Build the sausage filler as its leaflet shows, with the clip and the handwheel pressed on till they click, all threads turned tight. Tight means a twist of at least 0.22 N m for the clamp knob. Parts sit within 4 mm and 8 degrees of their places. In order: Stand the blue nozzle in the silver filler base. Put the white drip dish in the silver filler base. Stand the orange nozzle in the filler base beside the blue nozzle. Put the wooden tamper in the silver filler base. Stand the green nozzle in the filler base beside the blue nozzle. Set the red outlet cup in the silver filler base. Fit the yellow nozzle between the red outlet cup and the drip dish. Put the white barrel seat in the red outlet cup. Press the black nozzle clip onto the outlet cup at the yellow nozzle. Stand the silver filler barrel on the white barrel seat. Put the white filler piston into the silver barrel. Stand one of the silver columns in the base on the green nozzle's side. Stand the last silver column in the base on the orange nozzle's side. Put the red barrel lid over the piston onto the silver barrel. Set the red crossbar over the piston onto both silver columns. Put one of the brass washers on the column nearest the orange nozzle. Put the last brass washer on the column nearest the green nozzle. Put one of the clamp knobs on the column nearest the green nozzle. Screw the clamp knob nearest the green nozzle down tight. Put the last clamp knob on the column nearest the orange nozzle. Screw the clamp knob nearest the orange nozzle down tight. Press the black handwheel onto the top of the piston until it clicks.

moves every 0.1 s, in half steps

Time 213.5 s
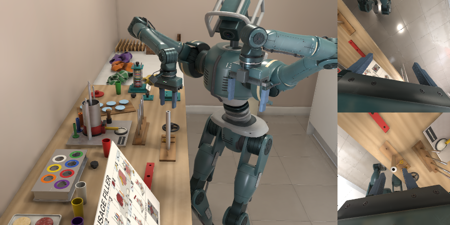C526 R497655576501600500416500555047e463587642 L558617495500600500567500426110e628580516

hold
hold
hold
hold
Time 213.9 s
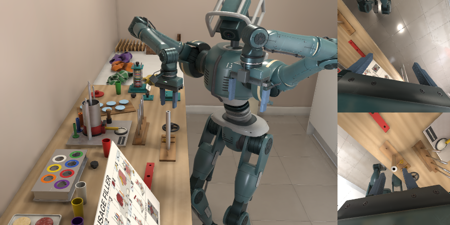C526 R497655576500600500416500555047e463587642 L559617495500600500567500426110e628580516

hold
R498502499
R498504499499500502500
R498502499
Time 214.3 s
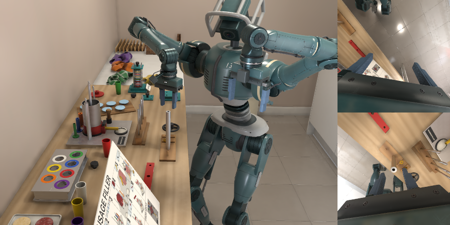C526 R497655576500600500416500555047e463587642 L559617495500600500567500426110e628580516

hold
hold
hold
R500514500
R500530500
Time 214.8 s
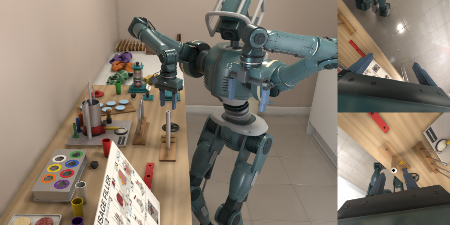C526 R497657576500600500416500555047e463587642 L559617495500600500567500426110e628580516

R500546500
R500552500498502499500
R502552501
R502546501
